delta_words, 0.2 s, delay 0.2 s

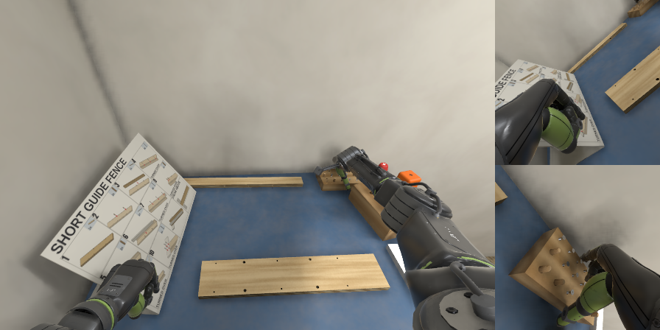R 378 614 688, 40 91 7, -5 -6 100, 71, tips 15 -12 123, 16 104 124, 6 43 74, -10 40 66, -21 39 60. L -197 510 215, 5 97 26, -13 26 -96, 0, tips 21 -44 80, 17 -48 124, 6 -44 75, -10 -40 67, -22 -38 60. Base. Camera 1448, 0 63 78, 100 0 0

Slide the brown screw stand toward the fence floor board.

R left 1 down 4 close 1t500500500i500502500m500500501r500499501l500500500 L right 0 tipaway 0t500500500i500499500m500500501r500500500l499500500 B500500500
